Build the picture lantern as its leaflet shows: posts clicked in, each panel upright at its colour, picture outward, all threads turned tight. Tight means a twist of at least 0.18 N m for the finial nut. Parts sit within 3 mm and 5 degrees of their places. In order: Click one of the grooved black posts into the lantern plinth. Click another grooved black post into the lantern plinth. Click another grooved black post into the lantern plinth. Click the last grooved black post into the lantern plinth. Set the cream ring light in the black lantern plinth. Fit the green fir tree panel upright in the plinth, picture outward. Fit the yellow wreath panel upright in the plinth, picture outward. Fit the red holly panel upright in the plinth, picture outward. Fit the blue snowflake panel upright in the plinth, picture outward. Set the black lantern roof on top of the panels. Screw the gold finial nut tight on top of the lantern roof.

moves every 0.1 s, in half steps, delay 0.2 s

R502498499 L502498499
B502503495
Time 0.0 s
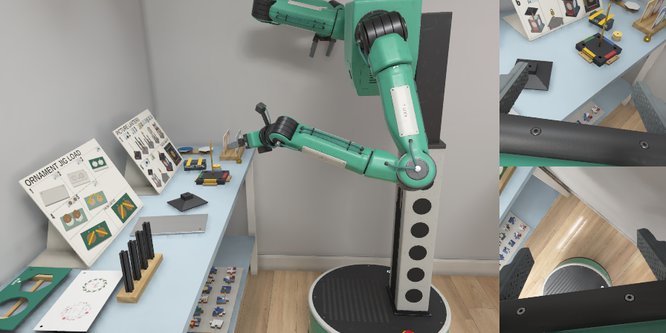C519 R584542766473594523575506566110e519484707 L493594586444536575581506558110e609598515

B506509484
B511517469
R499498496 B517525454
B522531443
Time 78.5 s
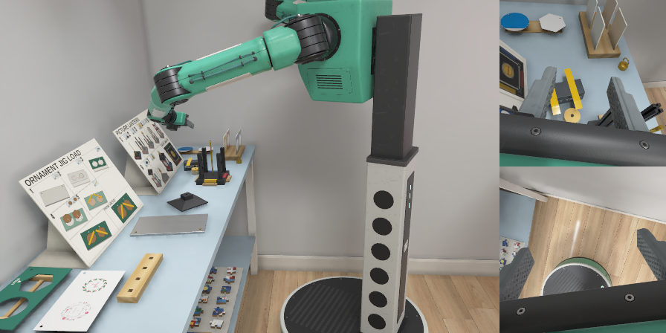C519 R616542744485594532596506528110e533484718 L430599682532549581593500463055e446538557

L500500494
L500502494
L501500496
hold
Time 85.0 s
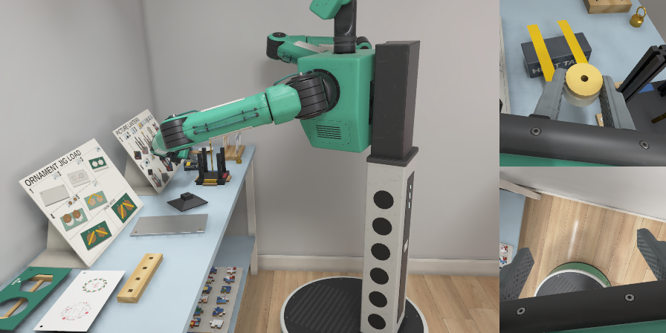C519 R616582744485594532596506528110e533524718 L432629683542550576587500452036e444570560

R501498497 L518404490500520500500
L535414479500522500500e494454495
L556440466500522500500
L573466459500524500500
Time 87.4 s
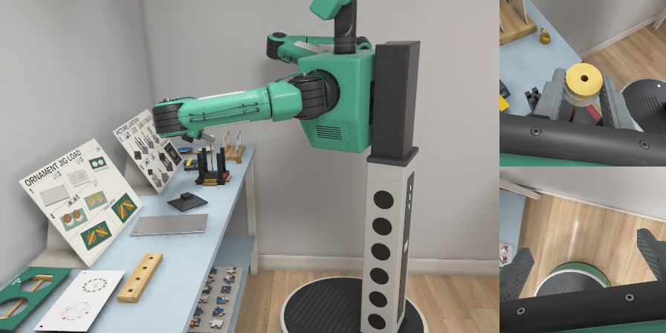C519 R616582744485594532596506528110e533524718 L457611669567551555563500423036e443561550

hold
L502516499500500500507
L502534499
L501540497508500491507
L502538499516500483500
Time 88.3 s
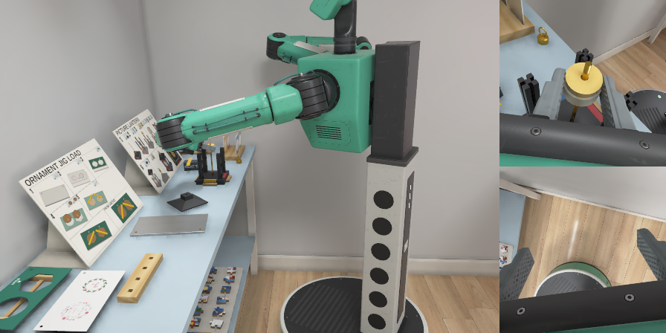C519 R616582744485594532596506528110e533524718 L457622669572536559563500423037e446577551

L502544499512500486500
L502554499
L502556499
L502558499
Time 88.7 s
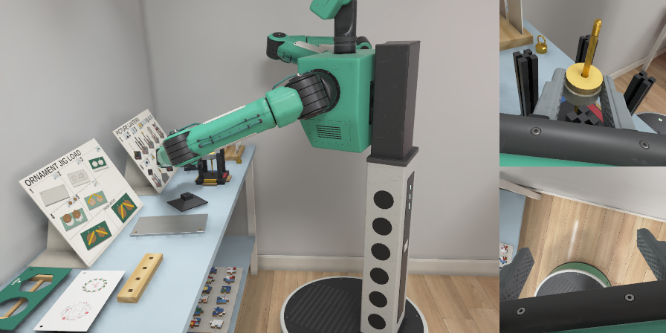C519 R616582744485594532596506528110e533524718 L457632669576520562564500423037e449588554

L502554499
L500546500
L501532497
L501518497
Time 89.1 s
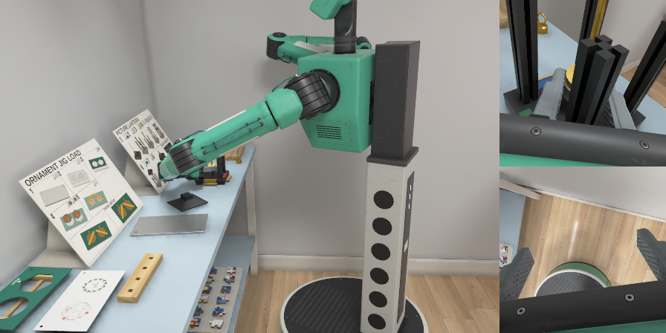C519 R616582744485594532596506528110e533524718 L457643669576520562564500423037e452593557

hold
hold
hold
L501504497500500500510
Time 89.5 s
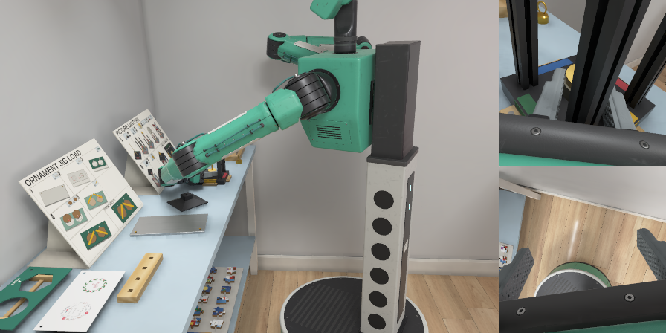C519 R616582744485594532596506528110e533524718 L457647669576519563564500423037e453595559

hold
hold
L502500499
hold
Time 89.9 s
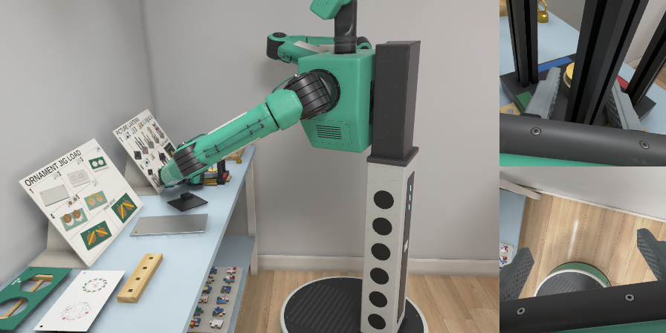C519 R616582744485594532596506528110e533524718 L457648668576519563564500423047e453596559

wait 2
L502476499
L502450499e484470490
L501422497
L501406497
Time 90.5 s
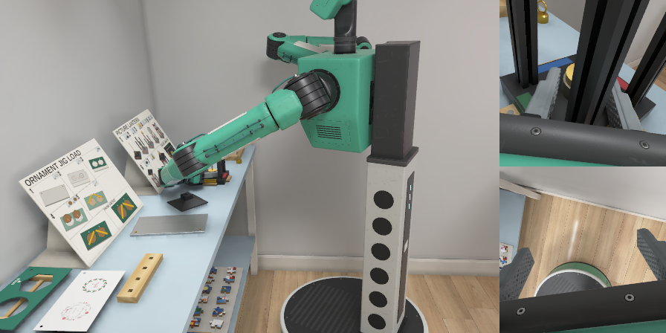C519 R616582744485594532596506528110e533524718 L457645669576519563564500423047e451593557

L501398497
L502396499
L502398499e483450486
L502404499e486450488
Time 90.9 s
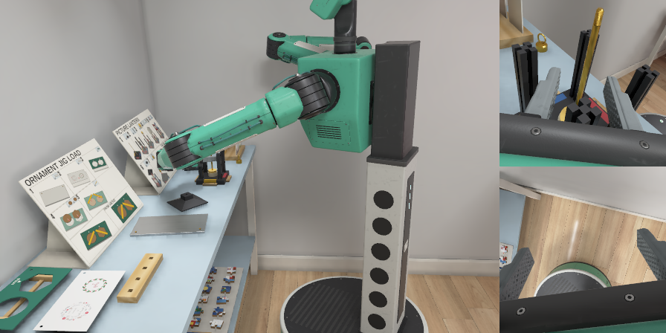C519 R616582744485594532596506528110e533524718 L457627669575520563564500423047e448585552

L501416497
L503430497
L504444499500502500500
L502460499
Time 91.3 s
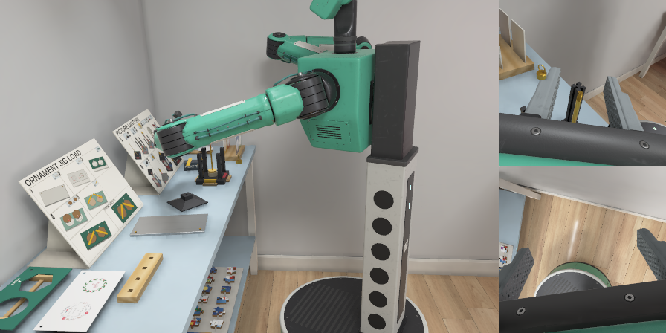C519 R616582744485594532596506528110e533524718 L457607669575520563564500423047e445575548

L502480499
hold
L501498497
hold
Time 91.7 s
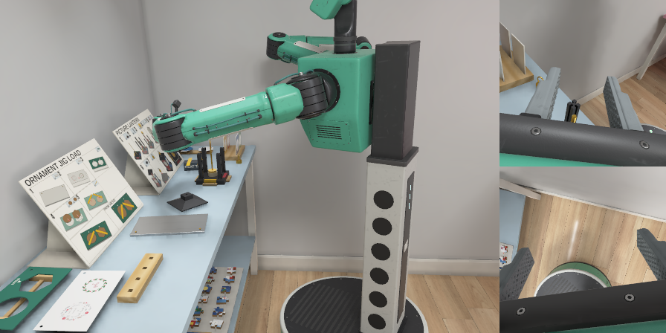C519 R616582744485594532596506528110e533524718 L457598669576520562563500423047e444571547

hold
B499500504
B497501512
B495502521
B494503529
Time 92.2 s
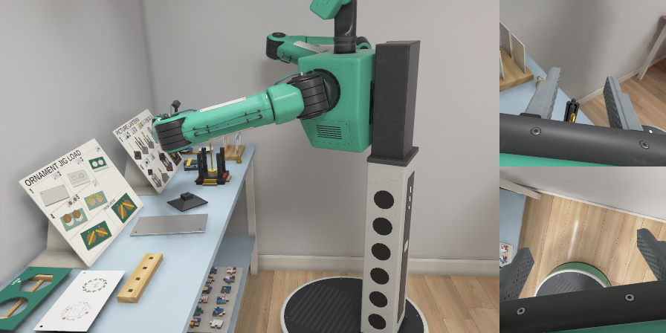C519 R615582744485594532596506529110e532524718 L456598667575520563564500423047e445571546

B492504536
B490504544
B488504551
B487505558
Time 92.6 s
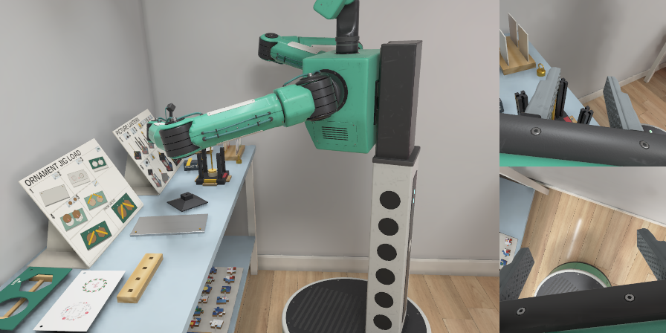C519 R602582743482594530592506538110e524524710 L452598651569520570571500430047e451571531

B485506563
B484506567
B483506572
B483506576
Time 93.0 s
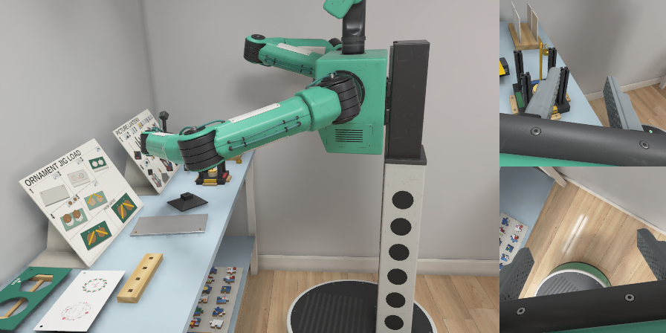C519 R576582736476594526582506556110e505524686 L449598614553520583584500446047e476571495

B482506580
B482506580
B481507581
B481507580
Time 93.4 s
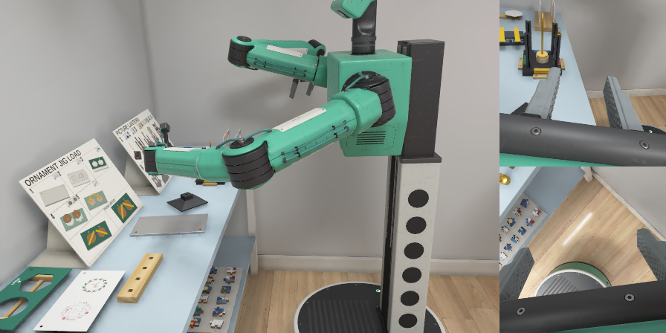C519 R552582725471594520569506572110e495524664 L453598579534520592594500465047e499571472

B481506579
B482506576
B483506574
B484506570
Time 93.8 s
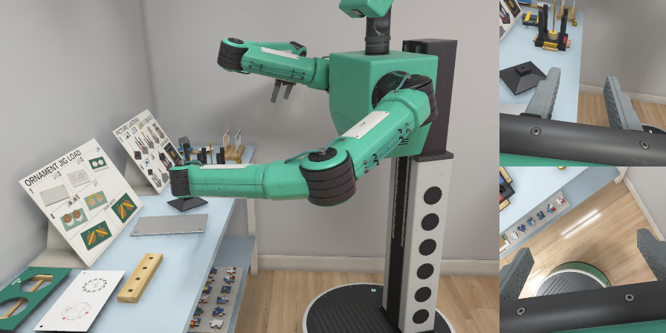C519 R528582705467594512549506587110e487524632 L468598539511520598599500489047e539571446

B485506565
B487505560
B488504553
B489504547
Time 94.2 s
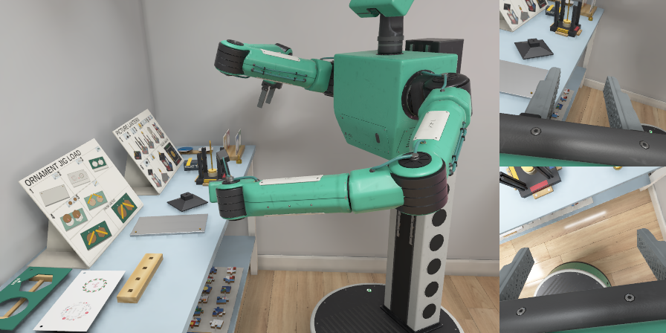C519 R512582683465594505529506595110e487524602 L487598509490520598599500510047e578571433

B491504539
B493503532
B494502525
B497501515
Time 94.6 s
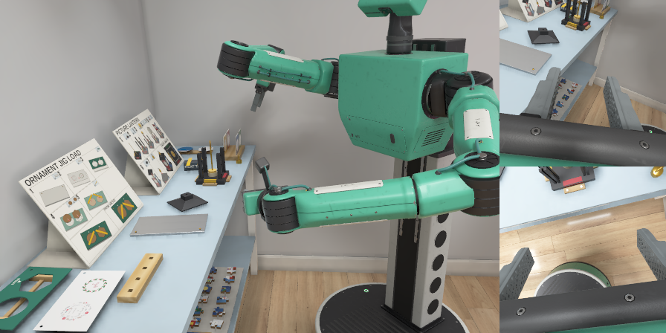C519 R503582668465594500516506599110e491524583 L504598492476520595597500524047e606571429

B499501507
hold
hold
hold
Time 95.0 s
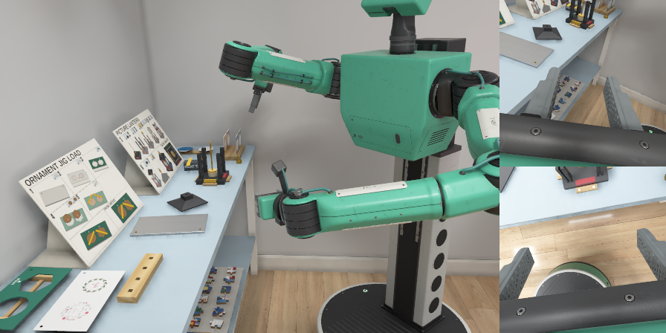C519 R501582663465594499512506599110e493524576 L508598487473520594596500528047e616571428

hold
hold
hold
R491494519500500500494
R476490539500500500482
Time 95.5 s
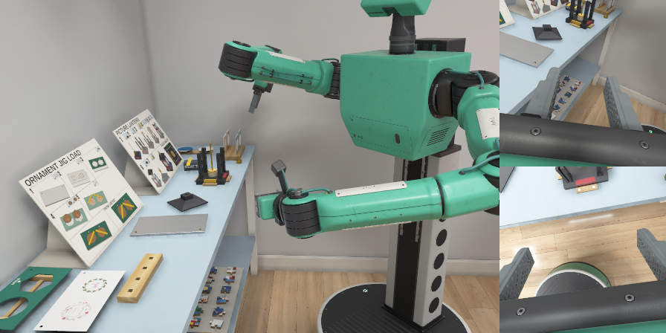C519 R501582663465594499512506599110e493524576 L509598487473520594596500528047e616571428

R463486562500504500500
R453482577501508502487
R449478585501518502500
R448478587501528504487
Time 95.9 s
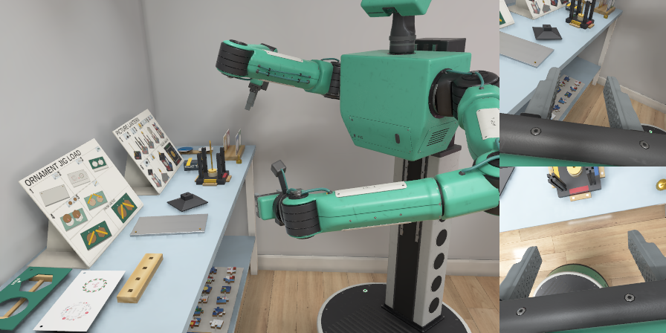C519 R496580671465594499513506599092e489523583 L508598487473520594596500528047e616571428

R444478591503534503500
R447478592503536503486
R447478592504536505500
R449480593504536505488
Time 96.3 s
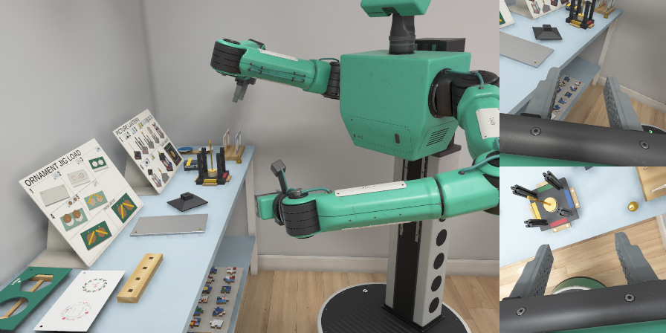C519 R484576690465593506531505595066e484523597 L508598487473520594596500528047e616571428

R451480593505536503500
R451482593505538503500
R452484595506538505500
R454486596506536505500
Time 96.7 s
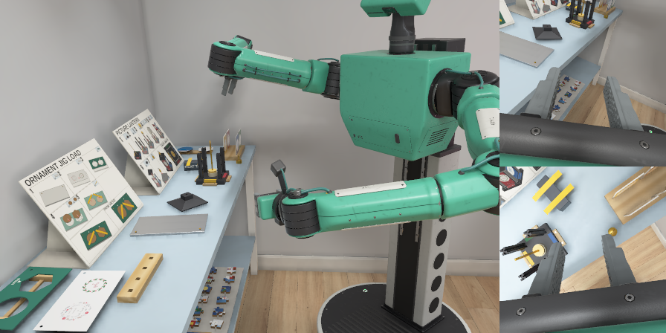C519 R471571713467592520559504581040e480526612 L508598487473520594596500528047e616571428

R457490597505536503500
R461496598505536503500
R468504600505536503500
R480514598505536503500
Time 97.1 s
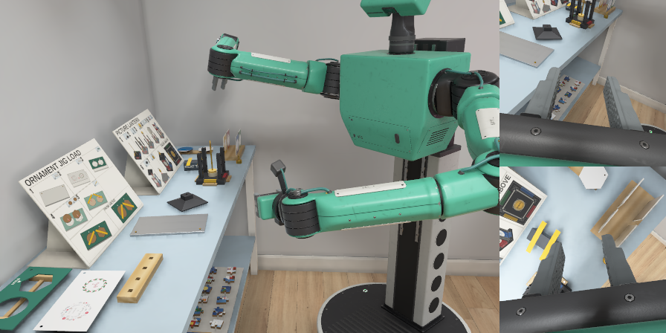C519 R462570732472591530577503564040e479529624 L508598487473520594596500528047e616571428

R499534592505538503500
R519552582505538503500
R540566563504536501500
R555574544504536501500
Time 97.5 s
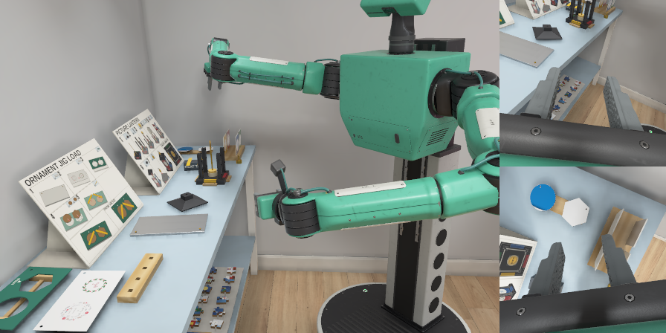C519 R457574754481590539591502541040e479535641 L508598487473520594596500528047e616571428

R565578526506536500500
R569580514506536498500
R568580508504534499500
R563582506504532499500
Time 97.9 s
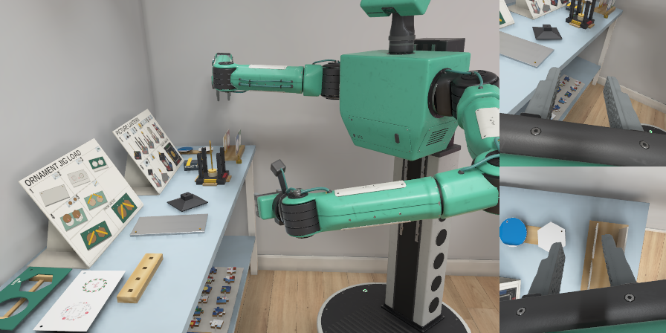C519 R470593765495588546599501510040e479548647 L508598487473520594596500528047e616571428

R547578504502524499500
R530572501500512500500e503544503
R515560500500506500500e503538503
R506546500e502522499
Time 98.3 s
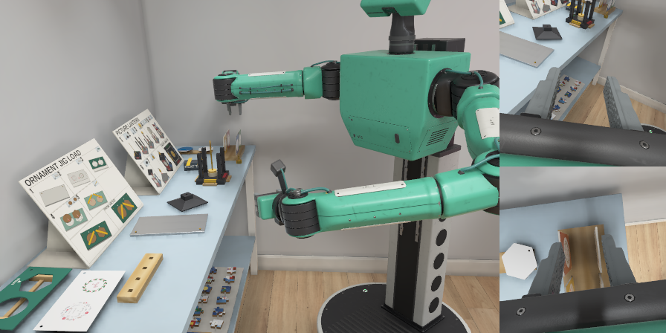C519 R481611766505588548599500490040e479558647 L508598487473520594596500528047e616571428

R502530499
R501516497
R501506497
R504500499
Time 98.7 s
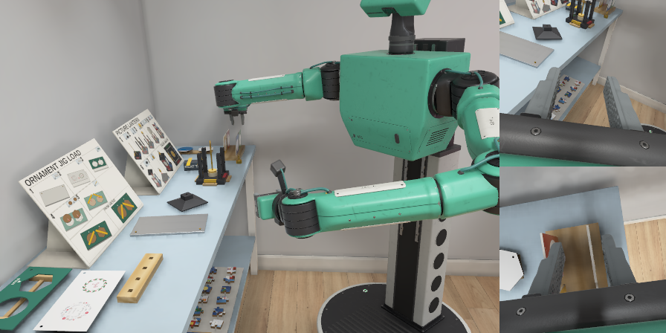C519 R482620766506587548599500488040e480561647 L508598487473520594596500528047e616571428

hold
hold
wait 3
R504494499
hold
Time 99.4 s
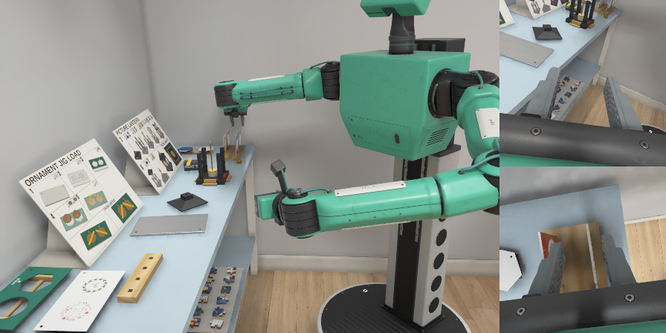C519 R482621766506587548599500488040e480561647 L508598487473520594596500528047e616571428

hold
hold
R506520498500500500480
R508544498500500500479
R506550500
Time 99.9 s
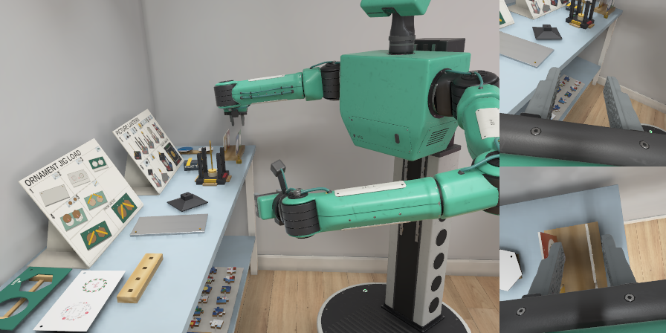C519 R482621766506587548599500488040e480561647 L508598487473520594596500528047e616571428

R504546499
R504532499
R504518499
R504508499
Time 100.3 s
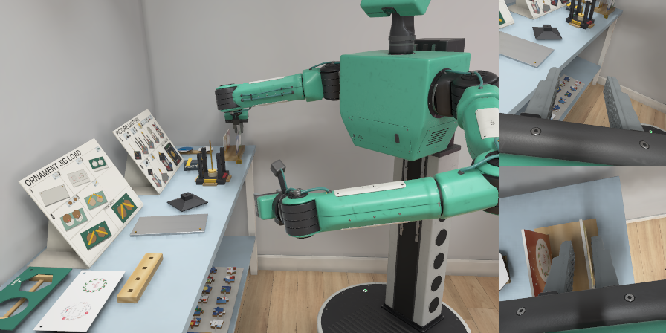C519 R483631766506587548599500488019e481565648 L508598487473520594596500528047e616571428

hold
hold
R502496499500500500481
hold
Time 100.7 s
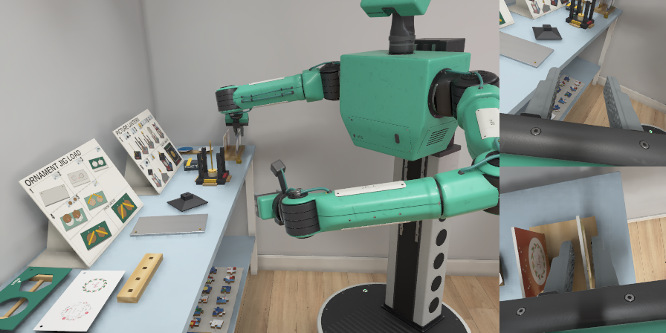C519 R483634766506587548599500488019e481566648 L508598487473520594596500528047e616571428

hold
hold
hold
hold
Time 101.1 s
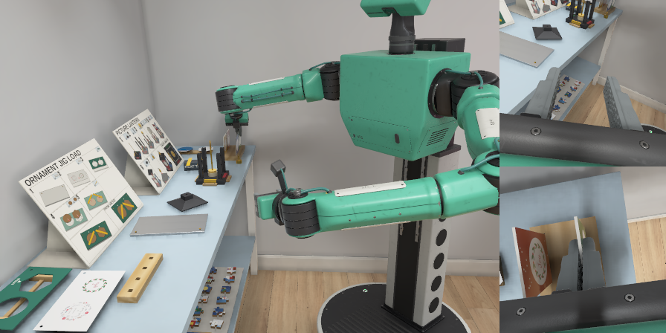C519 R483634766506587548599500488002e481566648 L508598487473520594596500528047e616571428

R502474499
R502446499
R493420498
R484404497
R474402485
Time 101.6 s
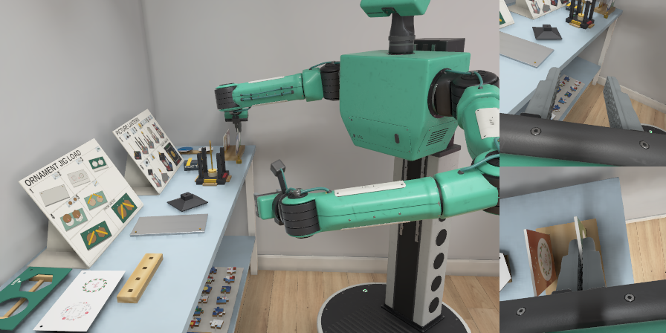C519 R482624766506587548599500488002e480562647 L508598487473520594596500528047e616571428

R469406468
R466412450
R468420437
R469426428
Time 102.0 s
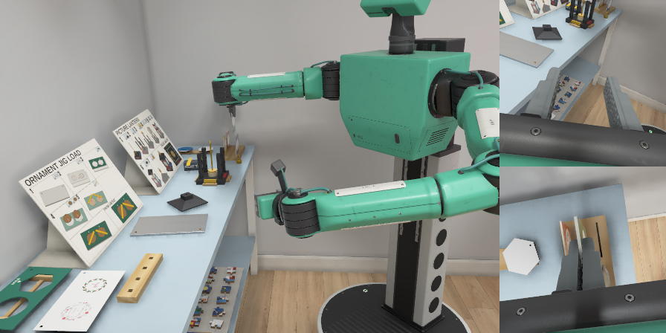C519 R475604759506587548599500488002e478554640 L508598487473520594596500528047e616571428

R472428425e495484428
R474430422
R476434424
R477438427500498500500
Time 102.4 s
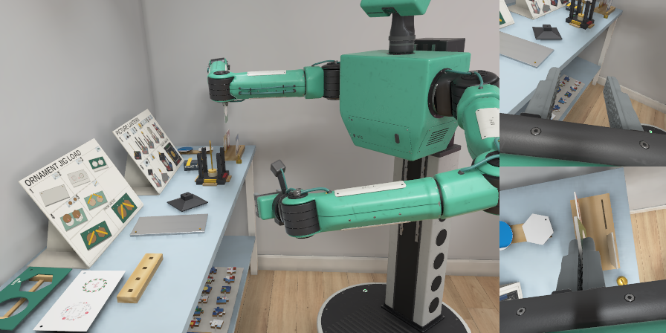C519 R469590745506587548599500488002e477550628 L508598487473520594596500528047e616571428

R482444434500494500500
R483454447500482500500
R487462458500472500500
R487470466498466501500
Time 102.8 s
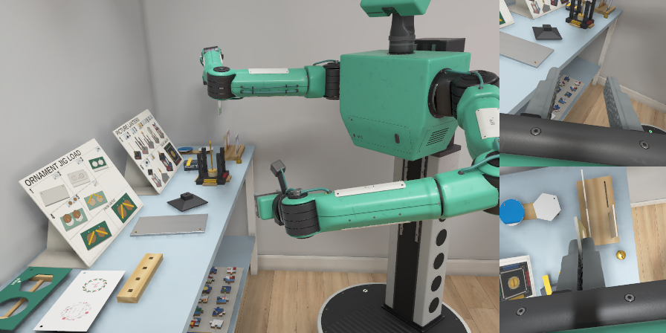C519 R463577729504587549600500492002e477546614 L508598487473520594596500528047e616571428

R489474472500464500500
R492476473500464500500
R489476472501462502500
R491476471500464500500
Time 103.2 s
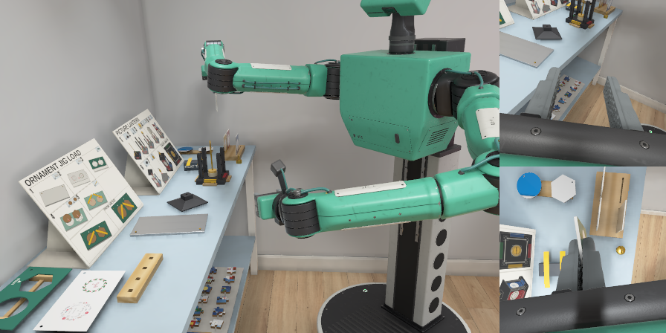C519 R460571722491587548598500519002e479539606 L508598487473520594596500528047e616571428

R491478471500464500500
R491478471500464500500
R491478469500464500500
R491478469500462500500
